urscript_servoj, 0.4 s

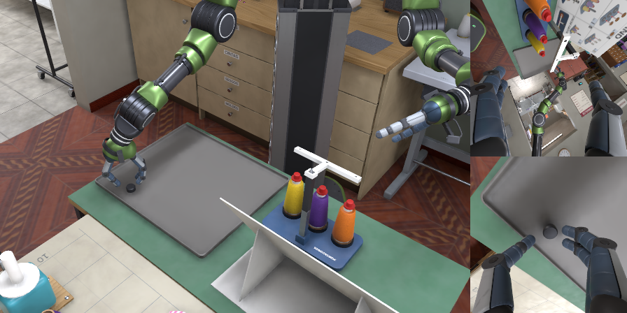R joints 38 23 50 -30 -45 -128, 492 -581 870, -1 5 -100, -29 96 5, 42, tips 0 -30 145, 12 29 146, -12 29 146. L joints 9 21 77 80 -76 136, 626 89 1140, -7 -78 -62, 70 -48 53, 126, tips 0 75 145, 12 -74 147, -12 -74 147. Torso joints 826. Base. Camera 1504 -257 1787, -77 -1 -63, -1 100 0
servoj([0.6571, 0.3978, 0.8660, -0.5206, -0.7776, -2.2374]) # right
rq_move(171) # right
set_thumb([0.000, -0.030, 0.145]) # right
set_index([0.012, 0.029, 0.146]) # right
set_middle([-0.012, 0.029, 0.146]) # right
servoj([0.1508, 0.3708, 1.3365, 1.3990, -1.3336, 2.3733]) # left
rq_move(0) # left
set_thumb([0.000, 0.075, 0.145]) # left
set_index([0.012, -0.074, 0.147]) # left
set_middle([-0.012, -0.074, 0.147]) # left
set_torso([0.826])
set_base([0.000, 0.000, 0.0000])

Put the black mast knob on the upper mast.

servoj([0.6527, 0.4056, 0.8317, -0.5389, -0.7560, -2.2125]) # right
rq_move(170) # right
set_index([0.012, 0.029, 0.147]) # right
set_middle([-0.012, 0.029, 0.147]) # right
servoj([0.1508, 0.3715, 1.3352, 1.3992, -1.3336, 2.3730]) # left
set_base([0.000, 0.000, -0.0001])
